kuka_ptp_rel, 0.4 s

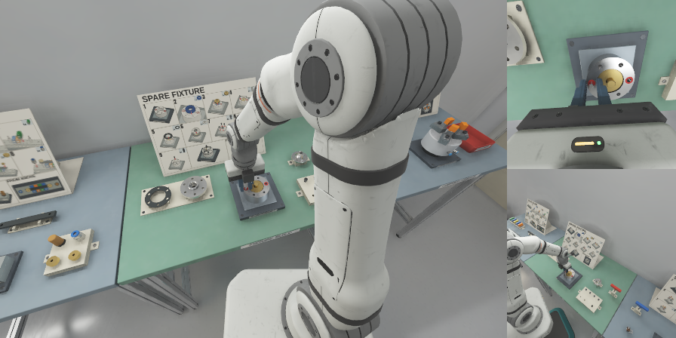R joints -26 14 128 0 39 9, 410 174 922, 0 0 -100, 29 -96 0, 18. Torso joints 462. Camera 1 150 1489, 65 0 -76, 0 -100 0

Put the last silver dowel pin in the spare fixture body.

PTP_REL {A1 2.43, A2 -4.88, A3 -0.99, A4 0.00, A5 5.87, A6 -2.43}
